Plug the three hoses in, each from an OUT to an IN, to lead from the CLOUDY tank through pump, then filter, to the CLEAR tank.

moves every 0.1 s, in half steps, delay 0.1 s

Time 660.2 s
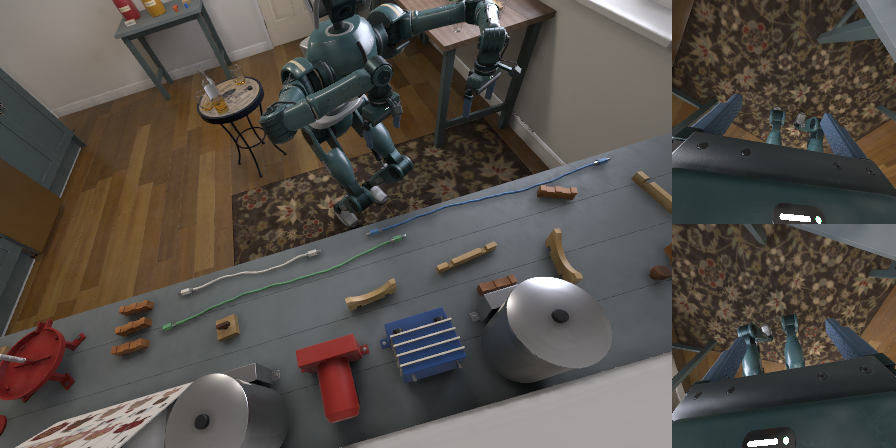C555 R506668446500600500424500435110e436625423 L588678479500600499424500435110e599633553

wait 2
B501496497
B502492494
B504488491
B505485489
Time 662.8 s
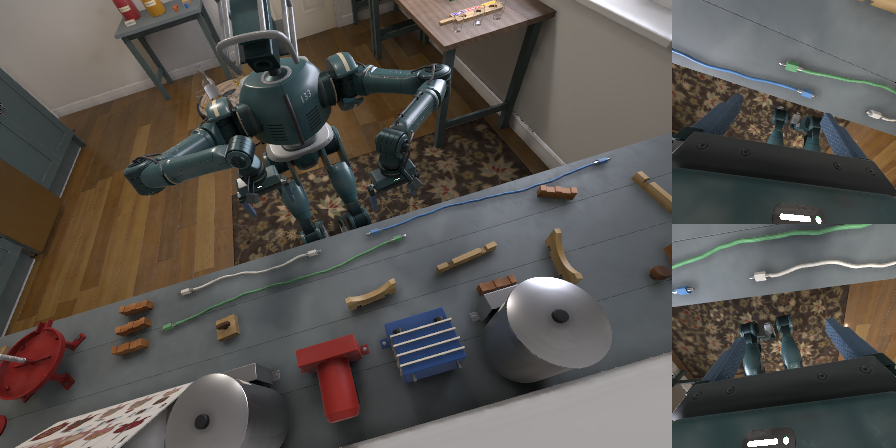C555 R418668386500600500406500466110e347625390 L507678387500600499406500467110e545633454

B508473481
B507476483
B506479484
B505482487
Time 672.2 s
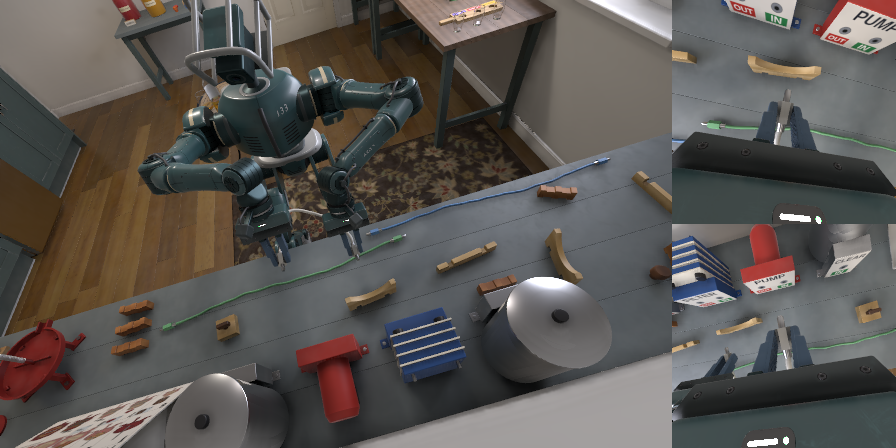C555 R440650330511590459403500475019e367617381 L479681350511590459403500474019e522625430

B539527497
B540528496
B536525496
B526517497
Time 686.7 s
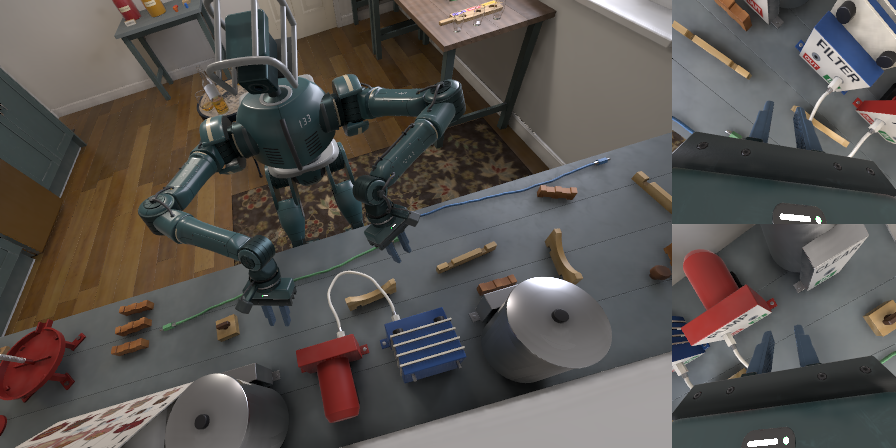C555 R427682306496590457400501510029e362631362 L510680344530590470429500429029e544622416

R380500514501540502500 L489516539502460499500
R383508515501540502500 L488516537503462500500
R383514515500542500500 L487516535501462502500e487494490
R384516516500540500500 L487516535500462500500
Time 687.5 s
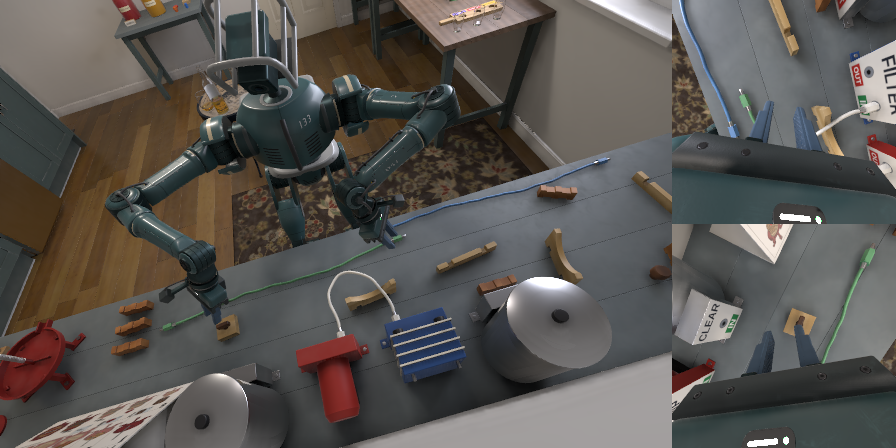C555 R378686312474590466422500562029e331634374 L505686360541591490477500403029e540622412

R388520518500540500500 L485516537502462499500
R388520518501540502500 L487518538500462500500
R391520516501540502500 L487516535500462500500
R398520515500538500500 L487514533500466500500
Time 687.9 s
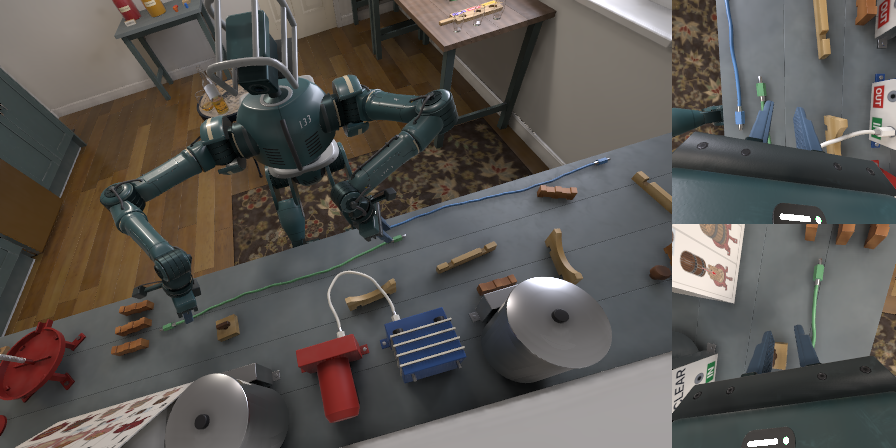C555 R354690316465591476443500582029e321637382 L502690368542591502505500400029e538624410

R408518515500534500500 L488514530500470500500
R430512514500526500500 L490510523500476500500
R453508508500516500500 L494508515500484500500
R475504504500508500500 L498504507500492500500
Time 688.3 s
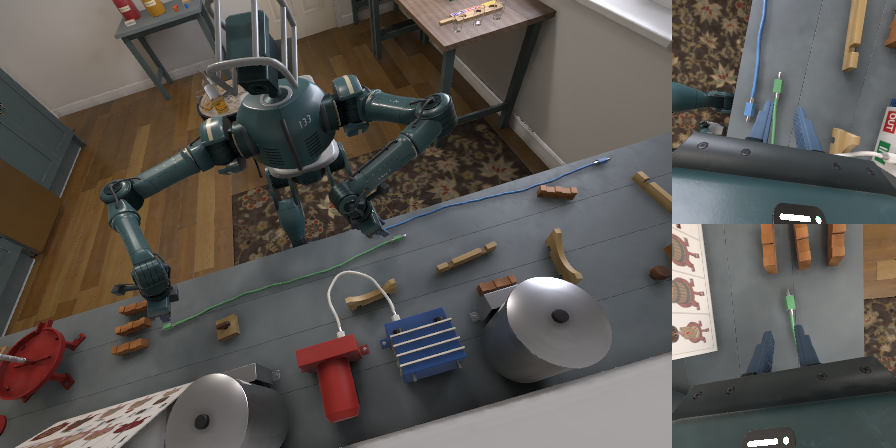C555 R336694319461591485465500594029e315640389 L500693374541591511527500404029e538625409

R490502500
hold
hold
hold
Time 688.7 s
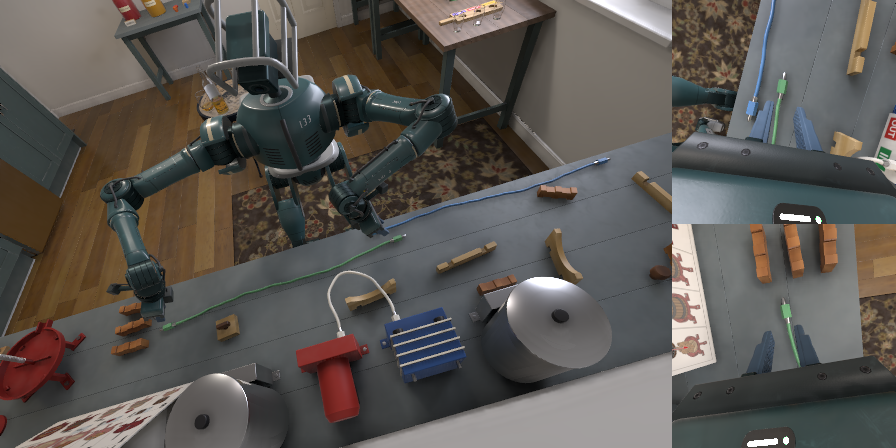C555 R332694320460591487468500595029e314640390 L499693375540591513530500405029e538626409

hold
R486522495 L515522506
R470546490 L530546512e520516513
R456568489 L543568517
R453576485500498500500 L547578519
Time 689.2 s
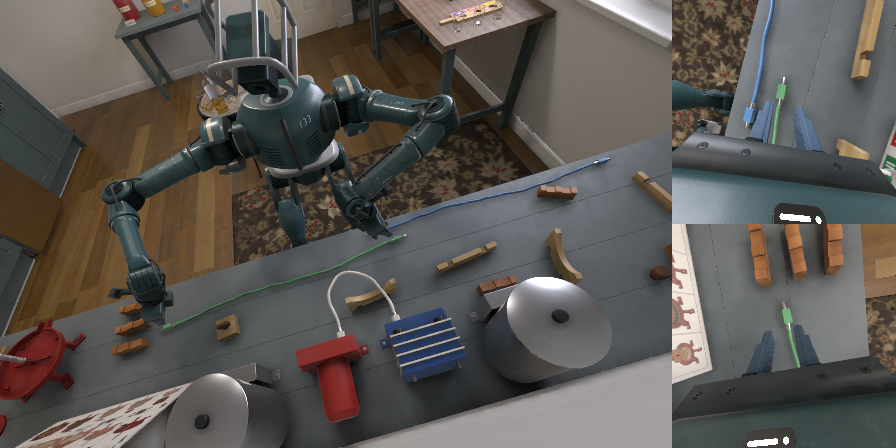C555 R328700318460591487468500595029e314641390 L503699376540591513530500405029e540628410

R460576488 L541576517
R477566493 L526568510
R490552497 L511552504
R497538500 L502540503500498500500
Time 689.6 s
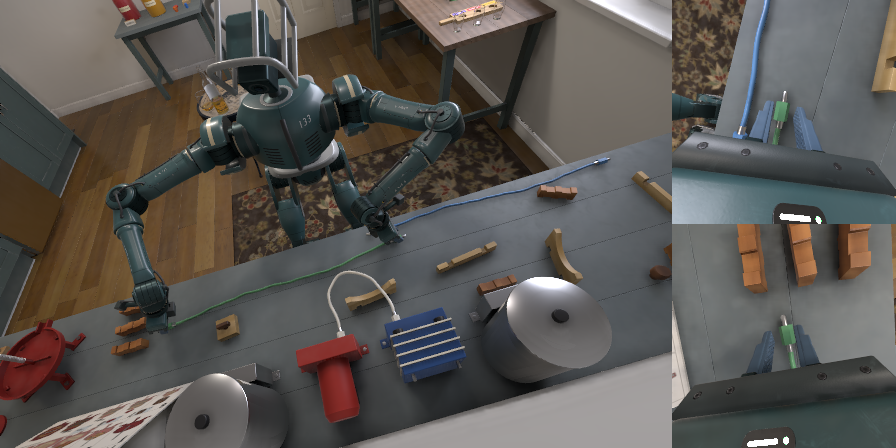C555 R321715316460591487467500595029e314645390 L511715379540591513530500405029e545635413

R500520500 L498522501
R500508500
hold
R500500500500500500471 L500500500500500500471
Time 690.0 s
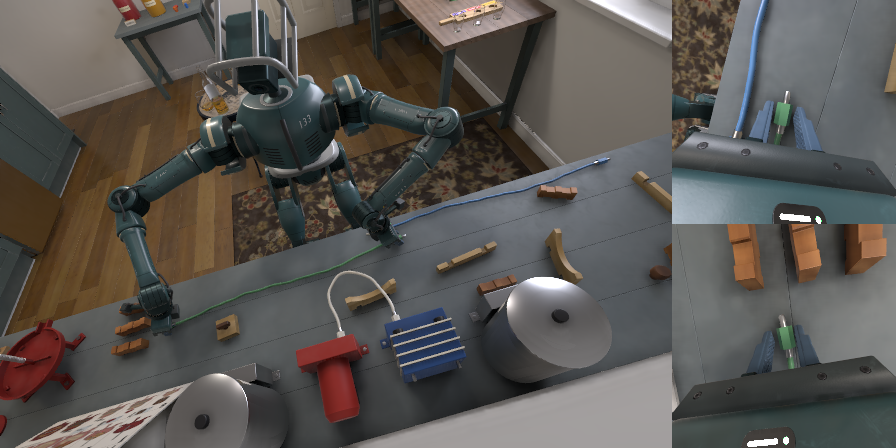C555 R321719316460591486467500595029e314647389 L511719379540591513531500405029e544638412

hold
hold
hold
hold
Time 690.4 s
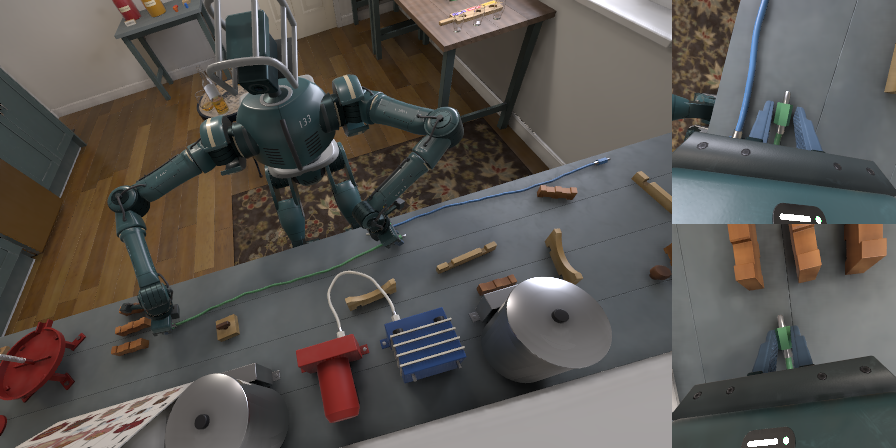C555 R321719316460591486467500594019e314647389 L511719379540591513531500405029e544638412

hold
hold
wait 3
R504470502500498500500e496486505 L499470498500502500500e501478504
R511438501500494500500 L499438496500506500500e504462512
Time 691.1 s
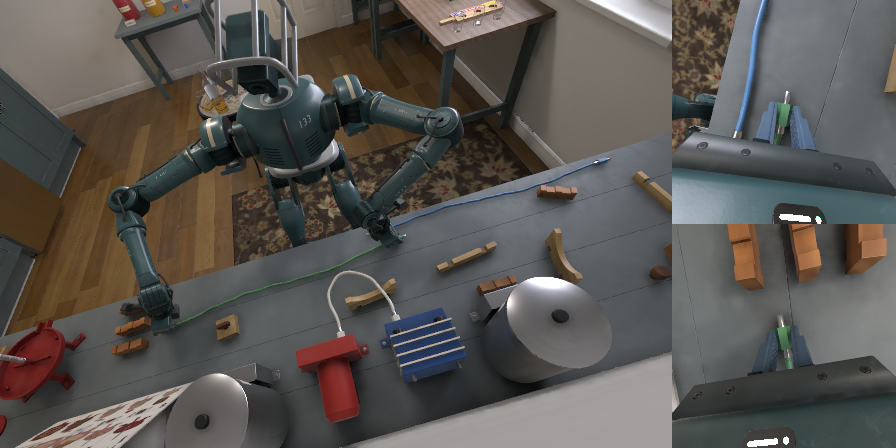C555 R321719316460591486467500594019e314647389 L511719379540591513531500405019e544638412

R524412502500484500500 L504414492500518500500e509452521
R534408504500474500500 L509410493500532500500e513454530
R540408502500466500500 L514408489500538500500e515454536
R542414503500464500500 L514414489500538500500e515460536
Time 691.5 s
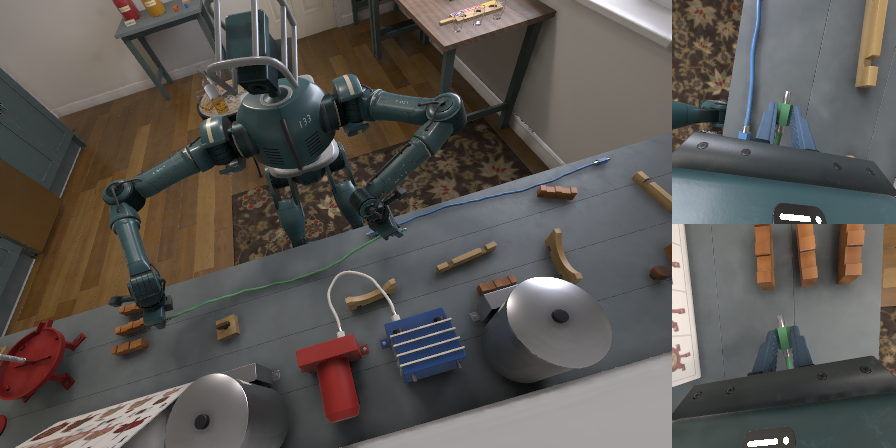C555 R326704317462591482457500590019e312642392 L511703378542591508519500402019e546629416

R546422500500466500500 L513424485501538502500e514468535
R548430501500466500500 L511430481500540500500e510474530
R553436500501464502500 L510436477500540500500e508478527
R554444498503464500500 L508444474500540500500e506478524
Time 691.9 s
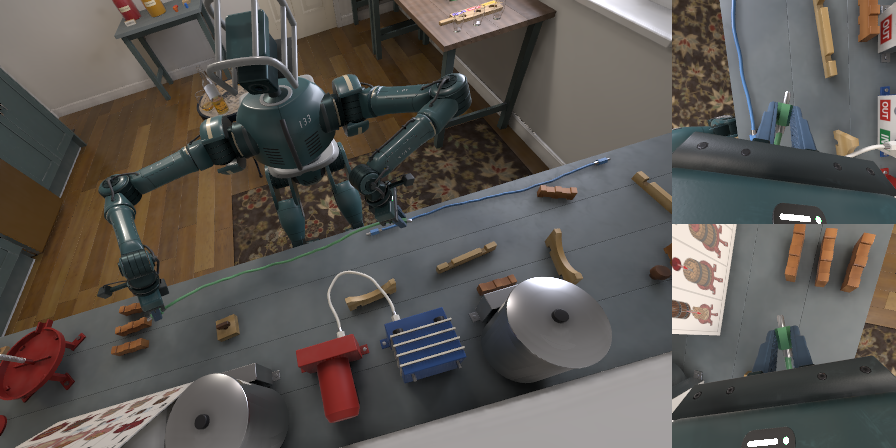C555 R335687317468590472436501577019e311639394 L514686375542591496490500400019e549622423

R558450496502464499500 L508452471500540500500e506486521
R558456496500466500500 L507458470500538500500
R559462495500466500500 L504462466500538500500
R562468492500464500500 L502466463500540500500
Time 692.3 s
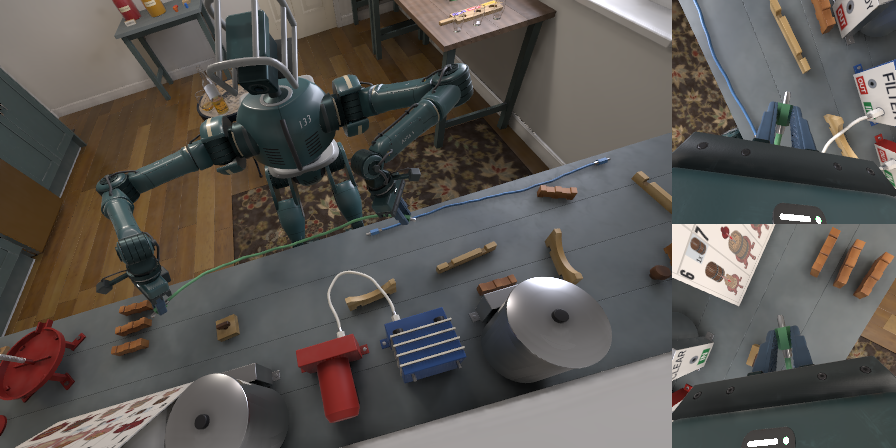C555 R347676317475590465418500557019e313636393 L516676369539591484463500407019e550619427

R564474491500464500500 L502472460500540500500
R565478490502464499500 L501478459500540500500
R566482487502466499500 L501482456501540502500
R570484486499464498500e523482477 L499484453501540502500
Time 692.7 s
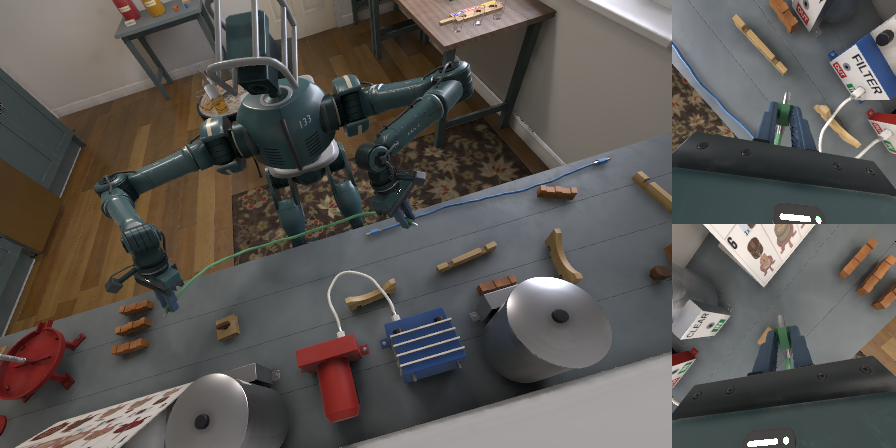C555 R360670315485591460406499535019e316634389 L516670361534590474438501421019e551619429

R572488485500464500500 L499488450498540501500
R572492485500464500500 L498490448498540501500
R575494483500466500500 L498494446500540500500e493502488
R575496480500464500500 L495496441500540500500
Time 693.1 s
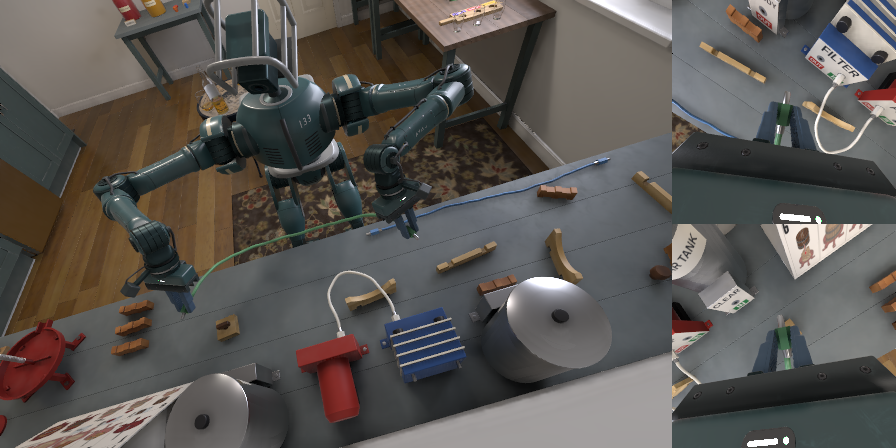C555 R375667312496591458400499509019e321630383 L516667351524591466418500442019e551620428

R577502476502464499500 L497500437500538500500
R577512469500466497500 L500510432498538501500
R567538453500474500500 L504538424498530501500
R550564441500482500500 L510564421500520500500
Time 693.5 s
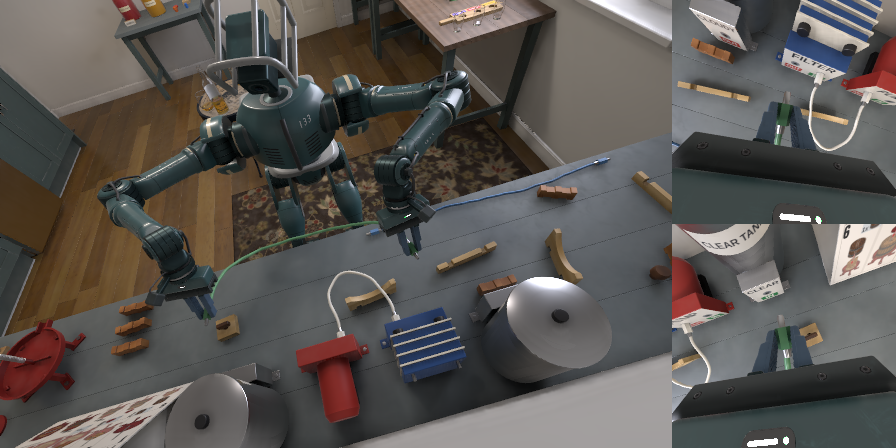C555 R391668307507591459401500484019e330630376 L516667338514591460406500467019e549622423

R530582441 L511582433500510500500e479534456
R516590449 L512588447e482536463
R509590465497500500500 L509590465e488536474
R503590478 L504590479
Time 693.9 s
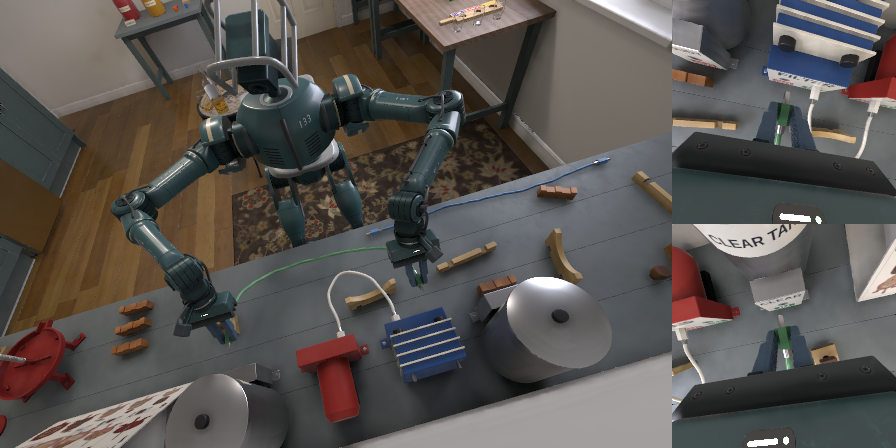C555 R399683295510591460403500476019e339635369 L518682323510591459403500476019e544629414

R500584487e509526493 L503586490
R501578494 L502578496
R499564498 L502566499
R499550498 L499548498
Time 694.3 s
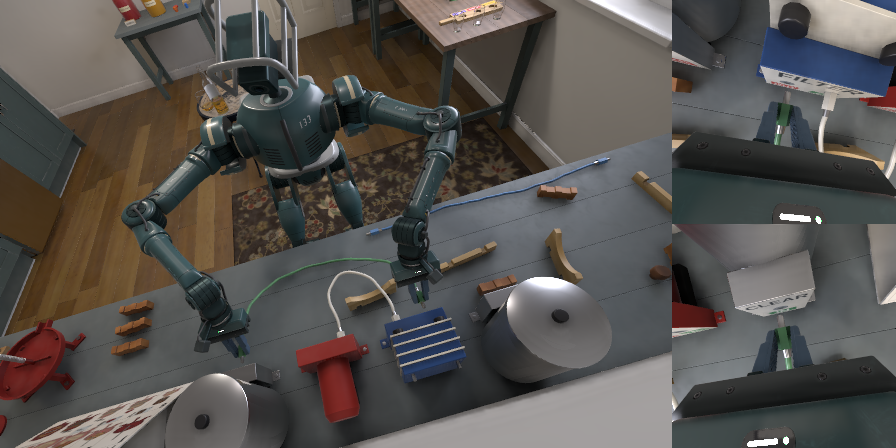C555 R400701292510590459403500476019e341641367 L519700320510591459403500476019e543638411

R500526497 L499526498
L502508496
R500500497
L500498497
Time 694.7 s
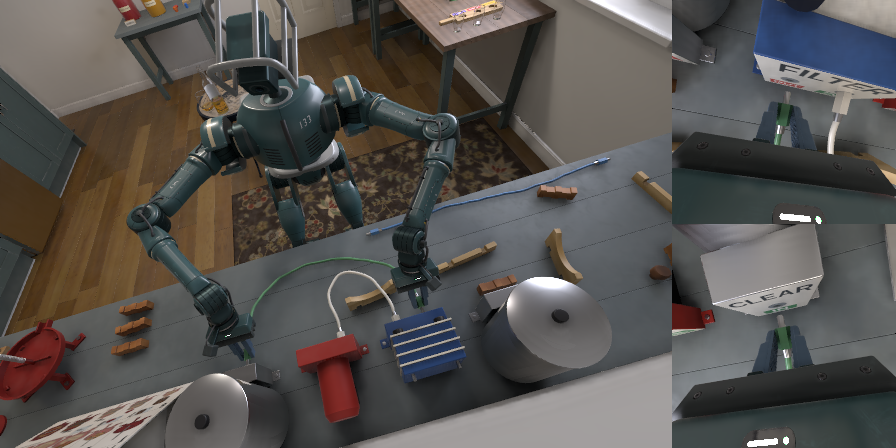C555 R400708291510590459403500476019e342644366 L519707320510591459403500476019e543641410

hold
hold
hold
R502498496 L502498496500502500500
R504496492 L504498489
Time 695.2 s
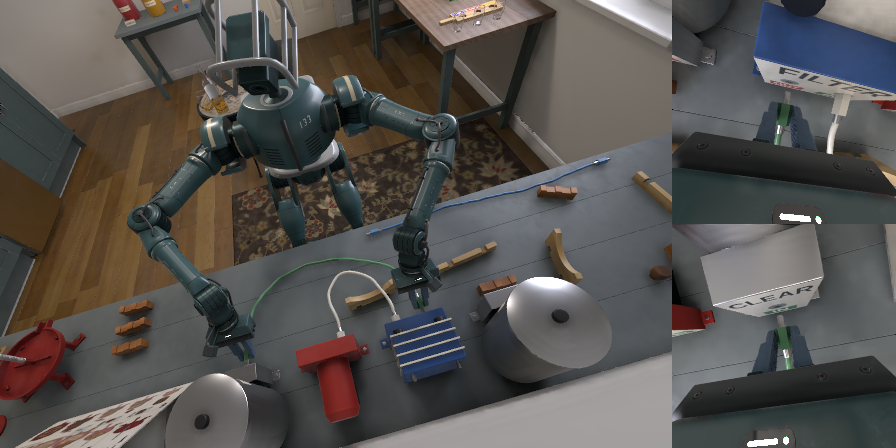C555 R400708291510590459403500476019e343644366 L519707319510591459403500476019e542641409

R504498489 L503498485
R503500488 L502500486
R503500488 L503500488
R505498486 L503500488e490494490
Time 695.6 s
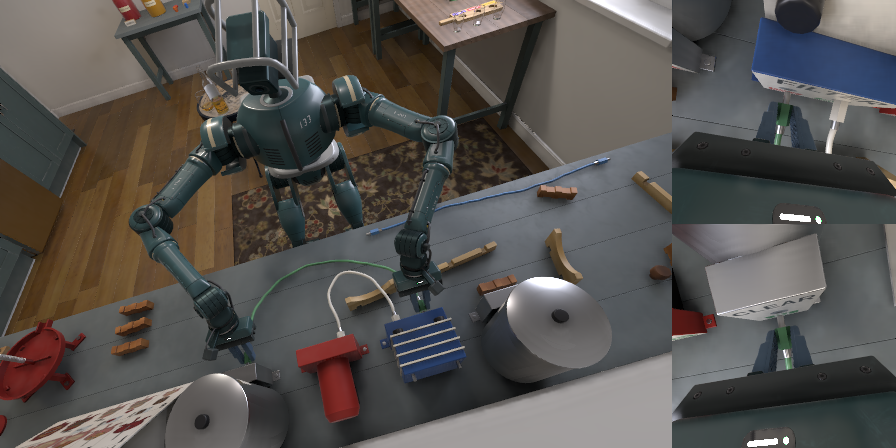C555 R400708289510591459403500476019e344645365 L519706317510591459403500477019e541642408

R503500485 L505500486e490496490
R503500485 L502500486
L502500486
hold
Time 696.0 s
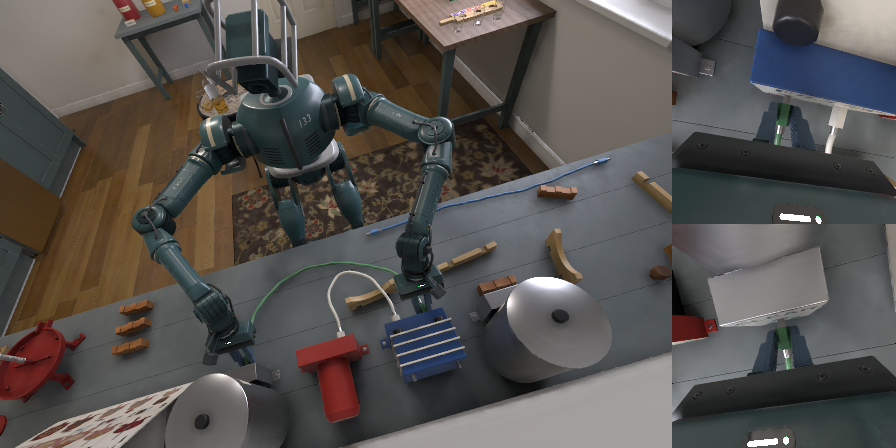C555 R401708287510591459403500476019e347645364 L520707315510591460403500477019e539641406

hold
hold
R503500485 L503500485
R506500478497498500500 L504500476496500498500
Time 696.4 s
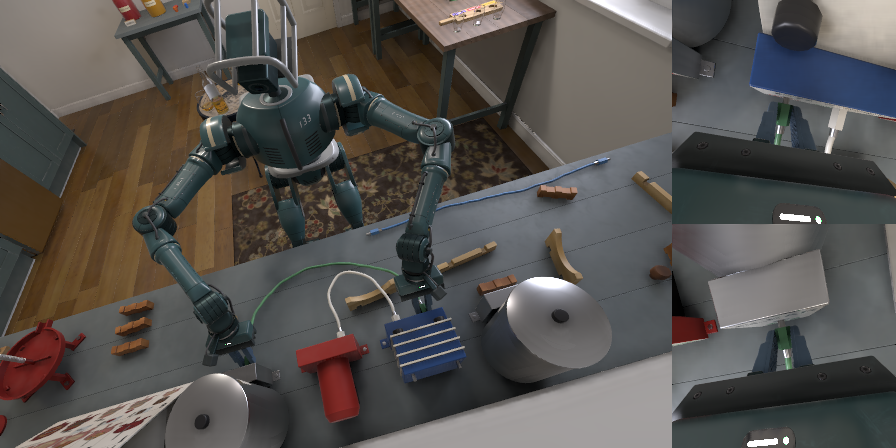C555 R401708286510591459403500476019e347645364 L520707314510591460403500477019e539641406

R508500474 L506500472
R508500468493500498500 L507500467493502498500
R510500464 L509500463490502500500
R511500461490500497500 L508500458
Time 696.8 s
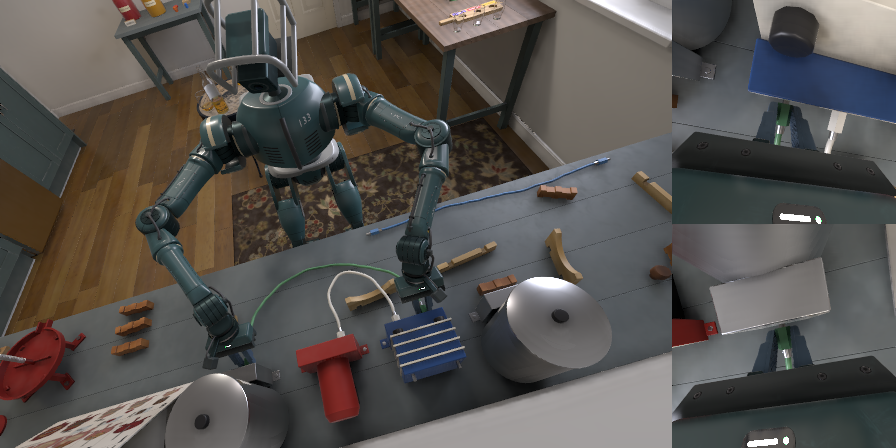C555 R401708285509591460403500476019e350645363 L520707314510591461403501477019e537642404

hold
L507500467
hold
hold
R507500482495498496500 L503500480493500501500
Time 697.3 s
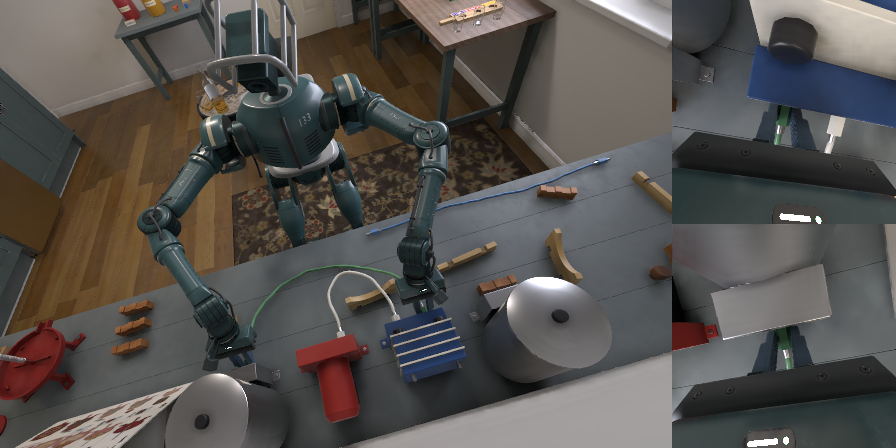C555 R401708284509591460403499476019e351646363 L521707312510591460403501477019e536643404

R504500495496498498500 L501500494496500501500
R501500502 L498500501
R501498504499500498500 L496500505
R501498504
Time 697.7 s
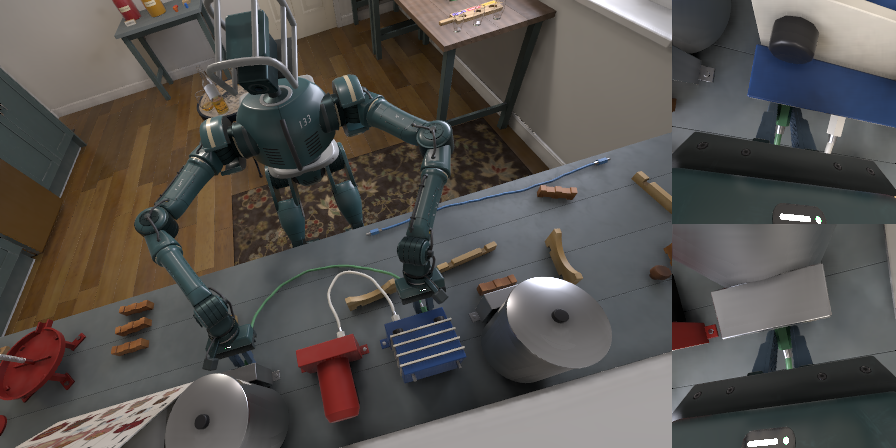C555 R401708284510591459403500476019e349645363 L521707312510591459403500476019e538642405

hold
hold
R500498503500500500500 L500498503500500500500 B500500500
R500498503 L500498503
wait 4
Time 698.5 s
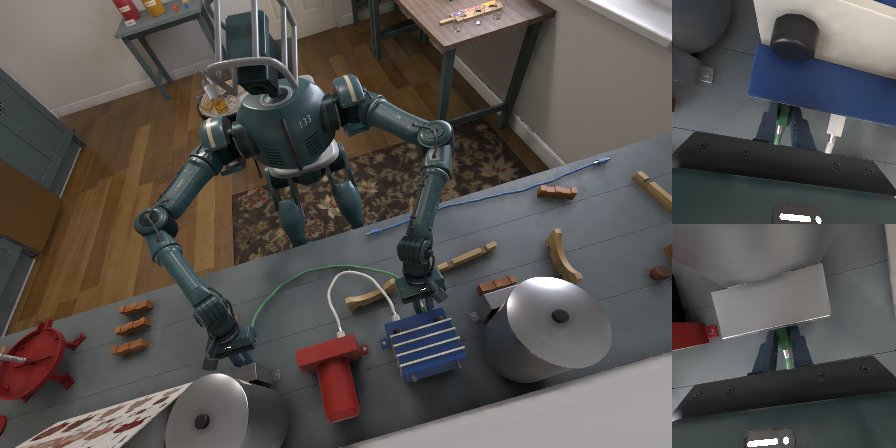C555 R401708284510591459403500476019e349645364 L521707312510590458403500476019e539642405

hold
hold
R500500500500500500510 L500500500500500500510
hold
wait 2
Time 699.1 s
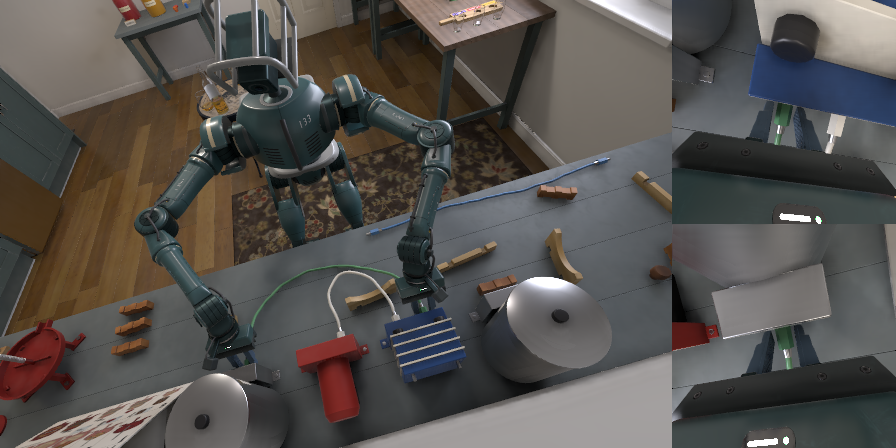C555 R401708284510591459403500476029e349645364 L521707312510590458403500476029e539642405

R500494503 L500494503
R499472511 L500468513502500499500
R502448522500502500500 L505444526502498499500
R514432537500510500500 L529432544500490500500
R530432552500516500500 L554440557500484500500
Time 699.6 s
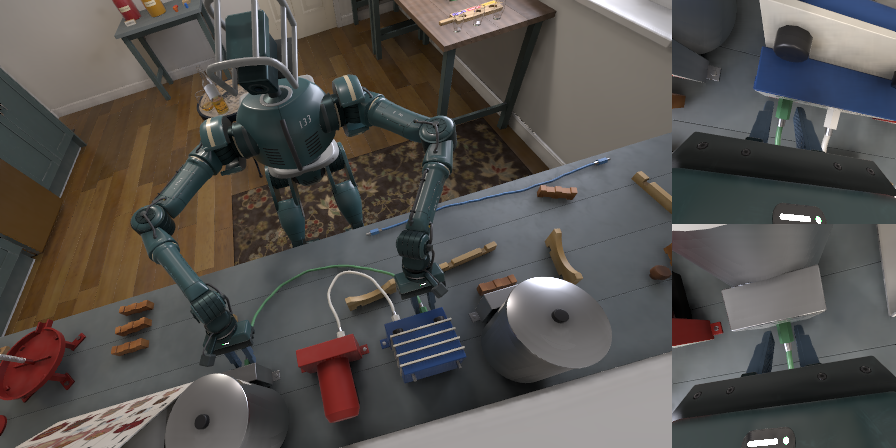C555 R401702286510591459403500476029e347643364 L521701315511591459403500476029e541639407

R540436562500522500500 L572446563500480500500e548470562
R546442566500526500500 L575452568501478502500e545470569
R549450571500528500500 L577456570501476502500e541480567
R552456574500530500500 L579462570500474500500e539490571
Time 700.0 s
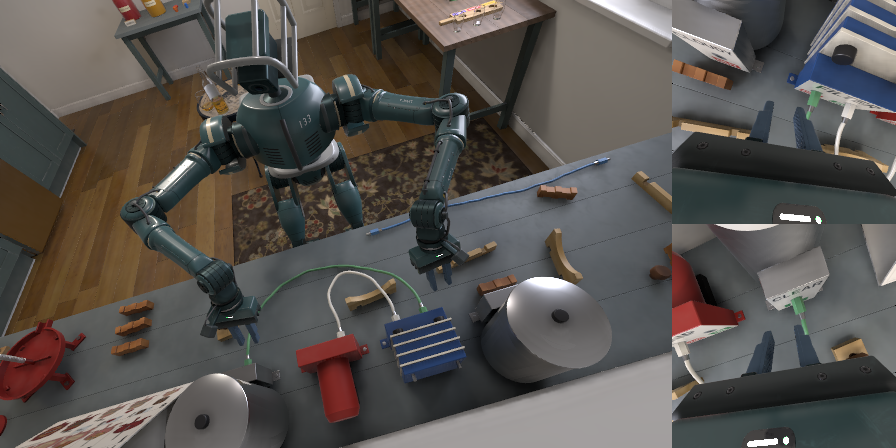C555 R409689299504590458400500491029e346635365 L534689328516590460407500463029e550633420

R549468573502532499500 L578468571502472499500e534498567
R547478575502534499500 L580476574502470499500e531500570
R546488573500536500500 L581484576500468500500e528500572
R546496573500536500500 L584492579500468500500
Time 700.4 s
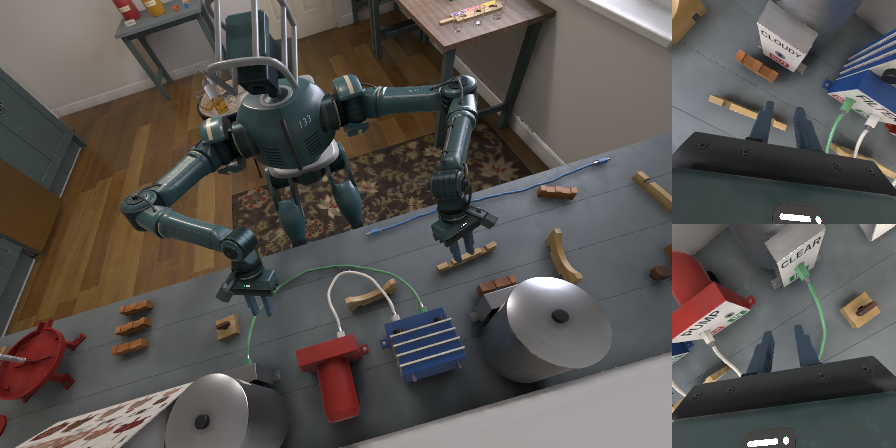C555 R419682314494591458401500514029e352629364 L551682343523591464416500445029e558632435

R545504571500536500500 L584498579502466499500
R543506568502534499500 L581502576502466499500
R541510567502534499500 L581506576500464500500
R540514568500536500500 L581510579500464500500
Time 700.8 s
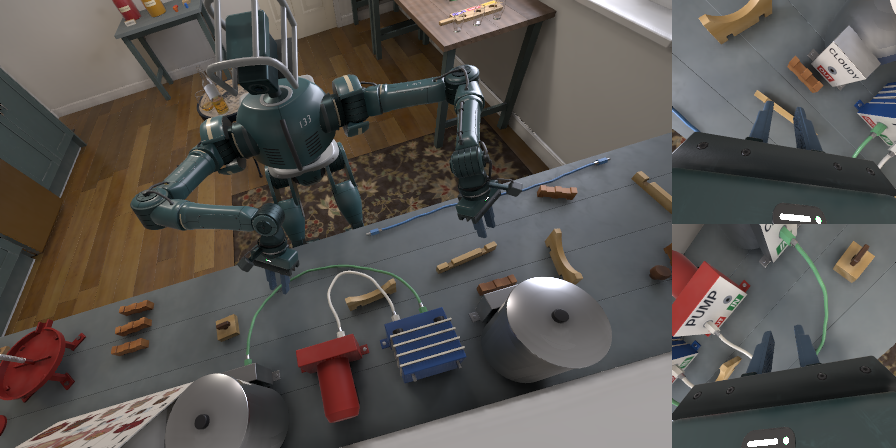C555 R428682329484590461408500538029e363626362 L568681359531590471432500427029e563635450

R540516568500536500500 L581514582500464500500
R541518567500536500500 L581514582500464500500
R541518567502534499500e568492503 L580516580502462499500
R541518569502534499500e569478510 L581518579502462499500
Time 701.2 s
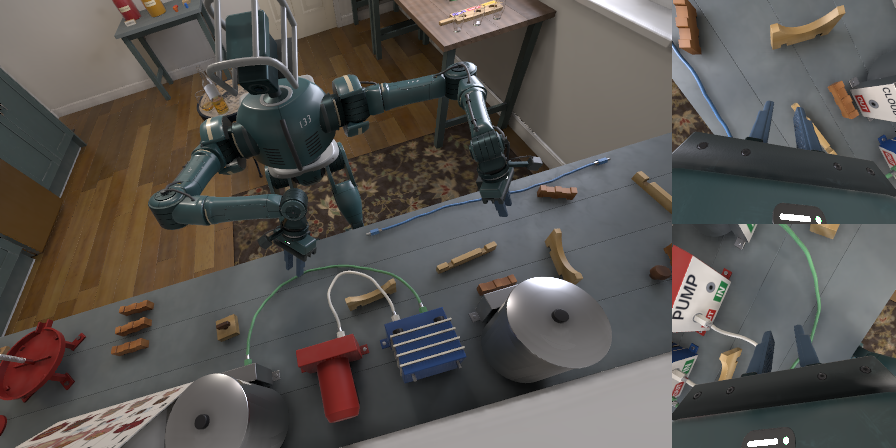C555 R436685343474590466420500560029e376627361 L585684376537590479453499412029e565640462

R539516566500534500500e567484511 L578518579500464500500
R540518568500536500500e567496511 L580516580500464500500
R541518567500536500500e566490517 L580516580502462499500
R541518567500534500500e564488521 L577516580502462499500
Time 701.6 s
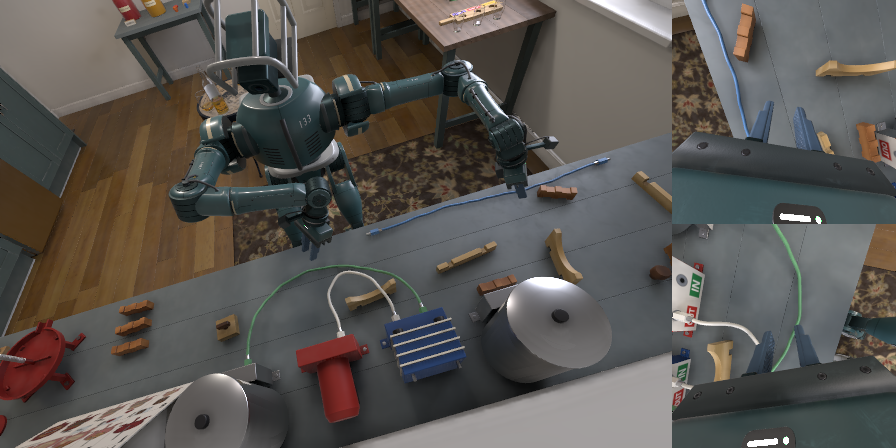C555 R445688357466590474438500578029e391624363 L602687393541591490478500402029e564643472

R541516569502534499500 L577516580500464500500
R540518568502534499500 L577516580500464500500
R536516560500532500500 L572514573500466500500
R533514553500528500500 L563512565502470499500
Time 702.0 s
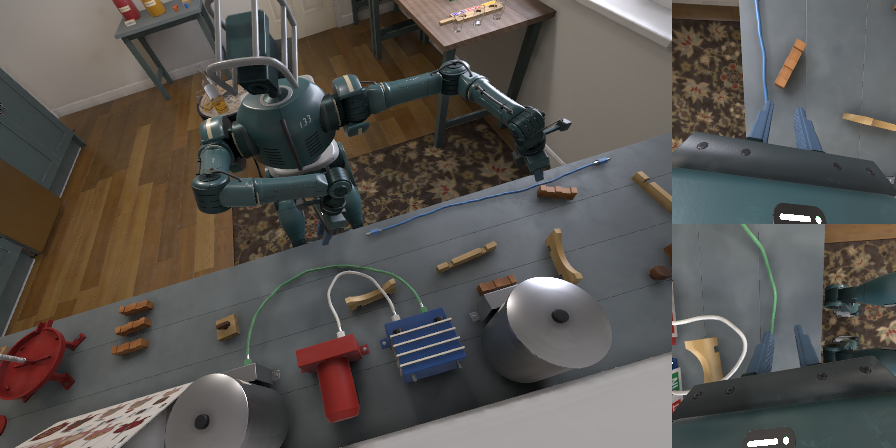C555 R453692371461590483459500591029e404624367 L618691410542591502505500400029e564646477

R525510539500520500500 L548510549502478499500
R516508528500514500500 L533506533500484497500
R508504514 L516504518499492498500
hold
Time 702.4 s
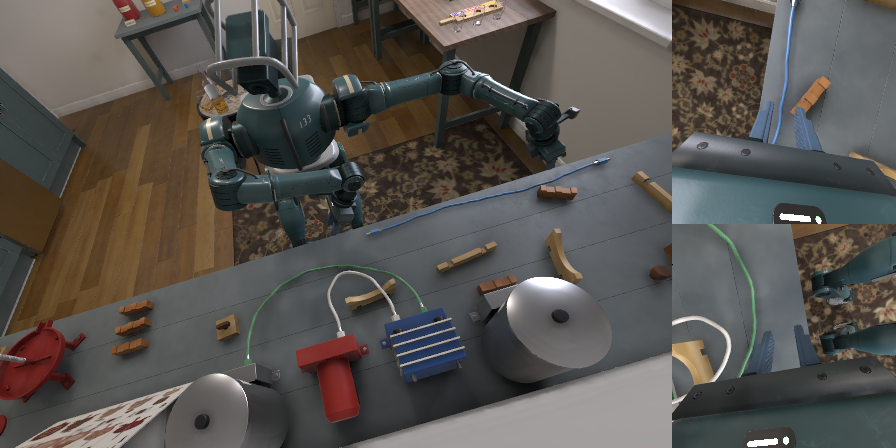C555 R459694380458590489474500597029e411626370 L629693421541591510522500402029e564646478

R500500500 L500500500
hold
hold
hold
B500502500
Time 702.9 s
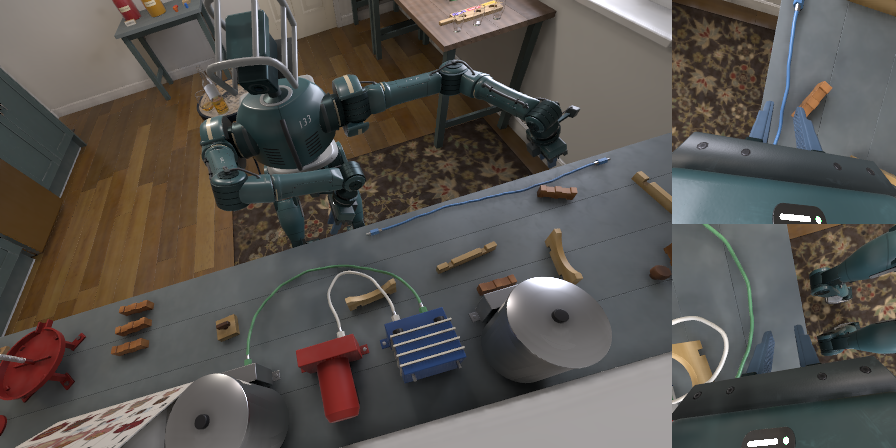C555 R459694381458590490475500597029e411626370 L629693421541590510523500403029e564646478

B500506500
B500512500
B500519500
B500524500
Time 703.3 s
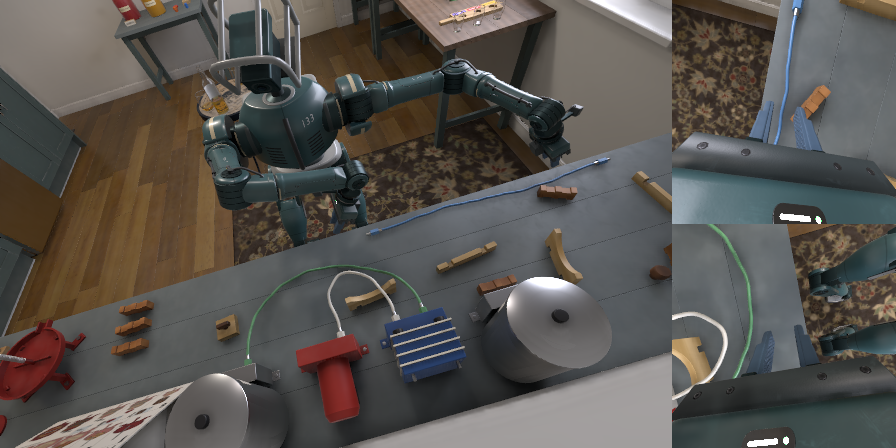C555 R462694381458590490475500597029e414626370 L632693422542590510523500403029e566646478

B501529501
B501532501
B500535500
B500536500
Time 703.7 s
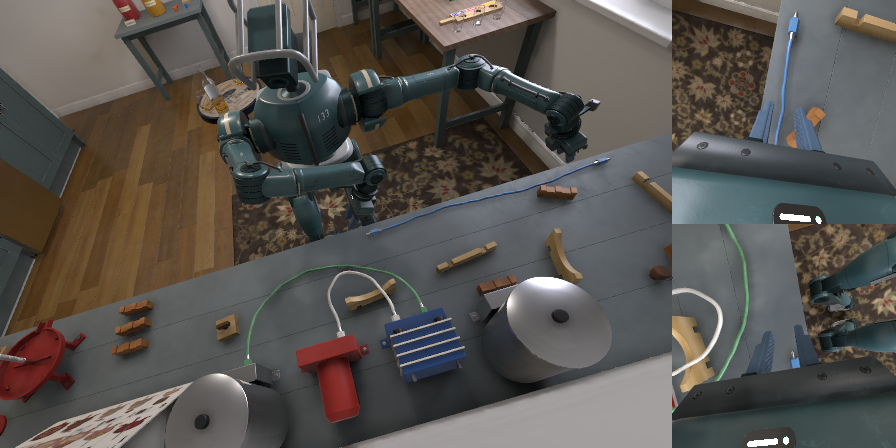C555 R475695384458590490475500597029e425626373 L645693425541590510523500403029e577646481

B500537500
B501536501
B501534500
B500531500
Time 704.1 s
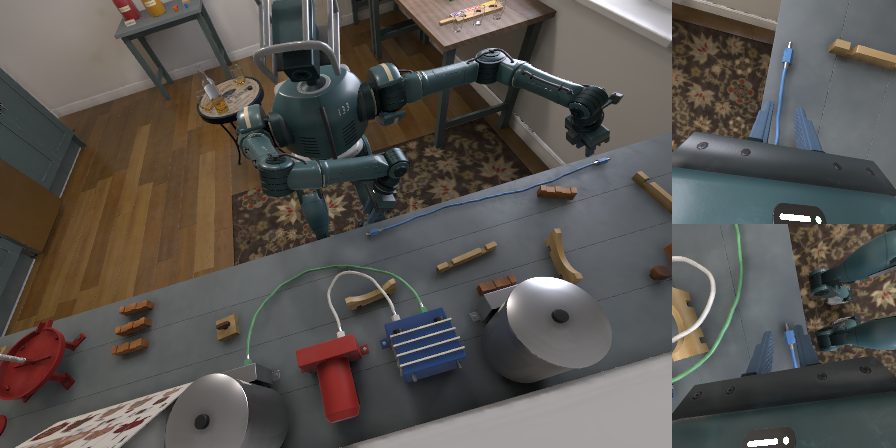C555 R490694388458590489475500597029e440626377 L660693429541591510523500403029e592646485

B500527500
B500522501
B500516501
B500510500
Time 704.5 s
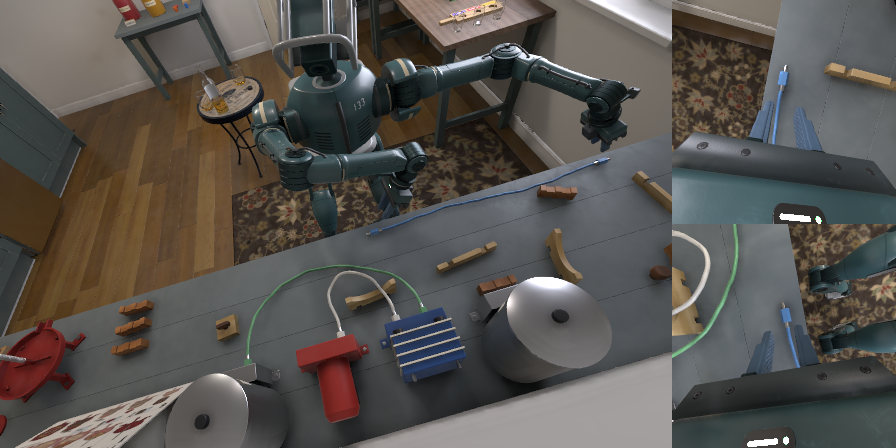C555 R500694390458590489475500597029e452626379 L670693432541591510524500403029e603646488

hold
hold
hold
hold
